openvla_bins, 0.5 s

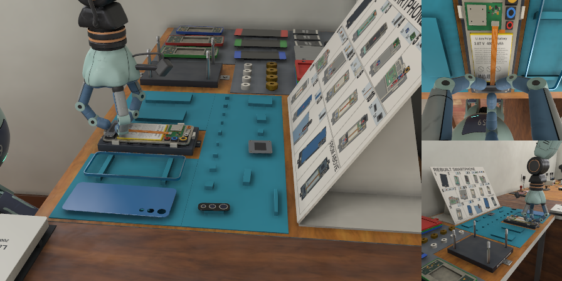R -164 -20 836, 0 89 46, -59 38 -72, 20, tips 0 -19 132, 15 7 132, -16 9 132. Base. Camera 399, 0 -88 -47

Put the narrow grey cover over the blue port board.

128 128 128 128 128 128 9 128 129 128 127 128 128 128 128 128 128 128 128
